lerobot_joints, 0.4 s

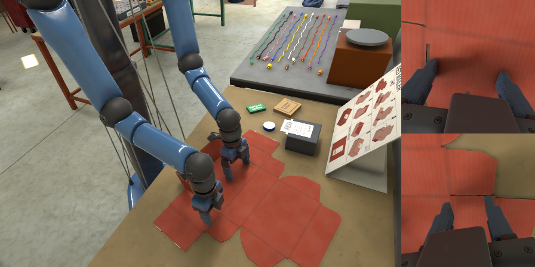R joints -6 18 69 2 -83 -6, 557 -160 45, 7 5 -100, 20 -98 -3, 50. L joints -23 10 75 -4 -75 24, 497 53 17, 19 0 -98, 0 -100 0, 94. Torso joints 787. Base. Camera 860 -445 763, -55 50 -67, 73 68 -9
{"right_j1.pos": -5.6, "right_j2.pos": 18.3, "right_j3.pos": 69.0, "right_j4.pos": 2.3, "right_j5.pos": -82.9, "right_j6.pos": -6.2, "right_grip.pos": 53, "left_j1.pos": -23.2, "left_j2.pos": 9.8, "left_j3.pos": 75.2, "left_j4.pos": -4.3, "left_j5.pos": -75.3, "left_j6.pos": 24.0, "left_grip.pos": 100, "t1.pos": 787.1, "forward.pos": 0.0, "left.pos": 0.0, "turn_left.pos": 0.0}

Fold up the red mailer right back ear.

{"right_j1.pos": -1.4, "right_j2.pos": 29.0, "right_j3.pos": 50.8, "right_j4.pos": 4.6, "right_j5.pos": -80.0, "right_j6.pos": -2.7, "right_grip.pos": 53, "left_j1.pos": -23.0, "left_j2.pos": 9.8, "left_j3.pos": 72.5, "left_j4.pos": -4.0, "left_j5.pos": -73.4, "left_j6.pos": 23.4, "left_grip.pos": 100, "t1.pos": 786.0, "forward.pos": 0.0, "left.pos": 0.1, "turn_left.pos": 0.0}
